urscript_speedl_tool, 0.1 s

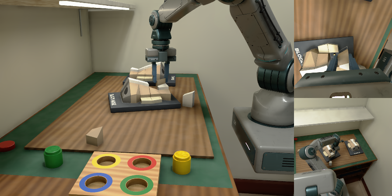R 51 245 1030, 0 100 0, 98 0 18, 34. Base. Camera 334, 0 30 95, 100 0 0

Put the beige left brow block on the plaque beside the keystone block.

speedl(in_tool([0.000, -0.003, 0.042, 0.00, 0.00, 0.00]), a=5)
rq_move(254)
set_base([0.000, 0.000, 0.00])
